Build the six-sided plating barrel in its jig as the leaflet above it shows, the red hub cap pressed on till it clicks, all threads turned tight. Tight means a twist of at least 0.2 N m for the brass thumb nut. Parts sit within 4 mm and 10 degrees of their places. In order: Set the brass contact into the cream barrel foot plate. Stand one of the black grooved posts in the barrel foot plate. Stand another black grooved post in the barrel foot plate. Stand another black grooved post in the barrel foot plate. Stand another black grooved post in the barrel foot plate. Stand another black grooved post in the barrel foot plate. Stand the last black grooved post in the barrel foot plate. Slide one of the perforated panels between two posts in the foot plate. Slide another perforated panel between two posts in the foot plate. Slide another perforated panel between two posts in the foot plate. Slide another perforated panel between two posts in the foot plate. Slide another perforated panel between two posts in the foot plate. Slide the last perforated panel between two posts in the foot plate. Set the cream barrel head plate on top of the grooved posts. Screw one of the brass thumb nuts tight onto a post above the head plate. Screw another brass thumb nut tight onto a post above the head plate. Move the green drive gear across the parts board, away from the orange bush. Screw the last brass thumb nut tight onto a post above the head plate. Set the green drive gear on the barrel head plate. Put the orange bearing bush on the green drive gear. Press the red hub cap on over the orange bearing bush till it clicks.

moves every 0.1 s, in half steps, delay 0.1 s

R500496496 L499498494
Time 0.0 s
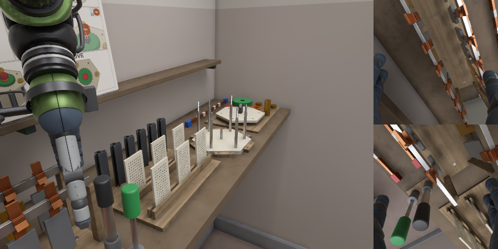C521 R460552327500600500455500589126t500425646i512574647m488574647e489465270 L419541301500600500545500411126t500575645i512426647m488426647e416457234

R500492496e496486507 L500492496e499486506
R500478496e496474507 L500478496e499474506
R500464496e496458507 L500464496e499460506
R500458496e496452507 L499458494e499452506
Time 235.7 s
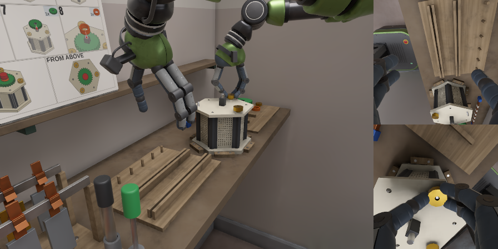C521 R534553447504600500599496509014t500484644i512514646m488516646e633482434 L488538361515598515428500570099t500559646i512442647m488443647e580485340

hold
Rt500520492i500484494m500482492
Rt500516494i500486495m500484493
hold
R502498501500496500500t500509497i500493498m500492497
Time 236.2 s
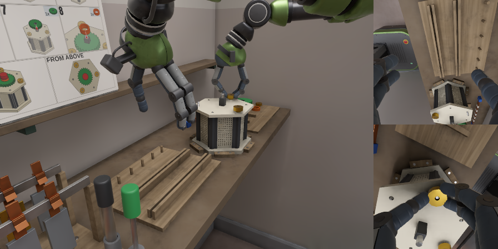C521 R534553447503600500600497496015t500483644i512514646m488516646e634483433 L489538361515598515428500570099t500559646i512442647m488443647e580485340

R502496501500492500500t500501500i500499500m500499500
R503496499500480500500t500499500i500501500m500501500
R501496498500464500500t500498500i500502500m500502500
R501498498500438500500t500497499i500503499m500503499
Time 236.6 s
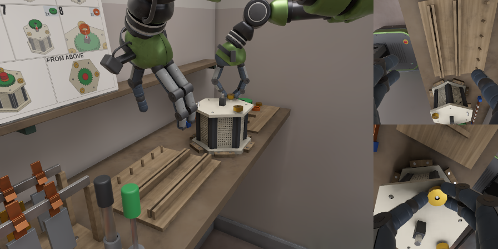C521 R534553447503600500600497504019t500481645i512516647m488519646e634483434 L488538361515598515428500570099t500559646i512442647m488443647e579485340

R501498498500408500500
R502498497499384502500
R502496497499368502500
R502496497499360502500t500501500
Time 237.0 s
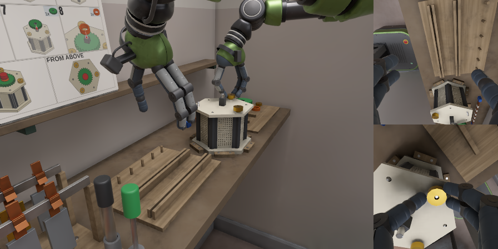C521 R534553447503600502588496547024t500479644i512519646m488521646e631481436 L488538361515598515428500570099t500559646i512442647m488443647e580485340

R504498498499356502500
R504498498499356502500i500503501
R506498499500356500500t500500501m500500501
R507496500500358500500
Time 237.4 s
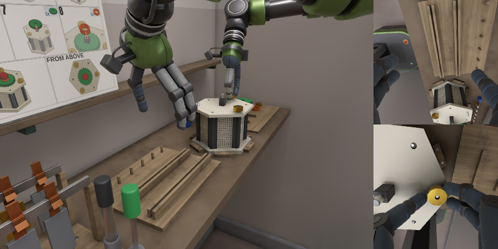C521 R534553446500600503522497597023t500480644i512520646m488521646e620477440 L488538361515598515428500570099t500559646i512442647m488443647e580485340

R507496500499358497500t500498501m500501501
R506496501499358497500i500501500
R506498501501356498500t500498500
R508498503500356500500i500501500
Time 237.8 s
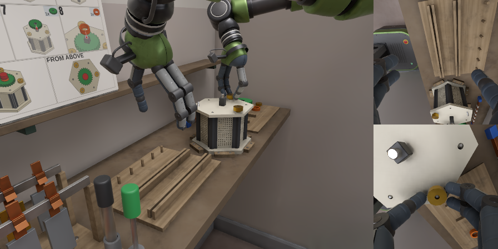C521 R534553447498600503441497581026t500478645i512521647m488522647e606468441 L488538361515598515428500570099t500559646i512442647m488443647e580485340

R507498504500356500500t500498501
R505496503501356498500
R505498503501356498500
R502498504503358499500
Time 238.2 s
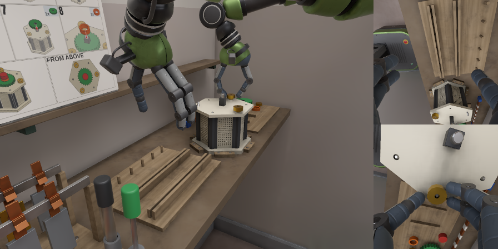C521 R535553447496600499400496497029t500476646i512522647m488522647e600464436 L488538361515598515428500570099t500559646i512442647m488443647e580485340

R502498504503358499500
R500496504502358501500
R502498504503356499500
R501498503503356499500
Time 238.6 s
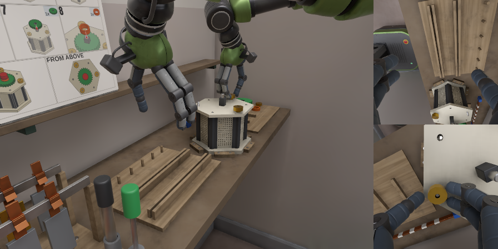C521 R534553448497600497437496422029t500476646i512522647m488522647e609472431 L488538361515598515428500570099t500559646i512442647m488443647e580485340

R501498503503356499500
R500498500502356501500
R500498500501358503500
R500498500501360503500
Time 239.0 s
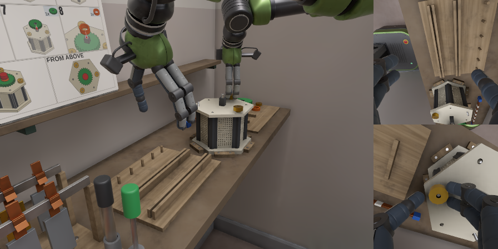C521 R534553448501600497519497402029t500476646i512522647m488522647e623479430 L488538361515598515428500570099t500559646i512442647m488443647e580485340

R501500498501364503500
R501500498501370503500
R501500498501388503500
R501498498501410503500
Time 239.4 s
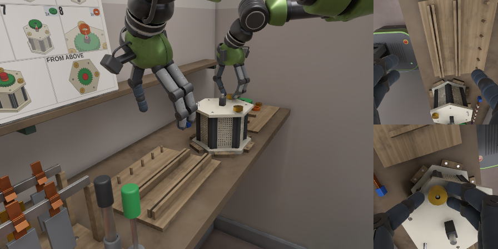C521 R534553447503600498584496446029t500476646i512522647m488522647e633482432 L488538361515598515428500570099t500559646i512442647m488443647e579485340

R503498499501444503500
hold
R503500502
hold
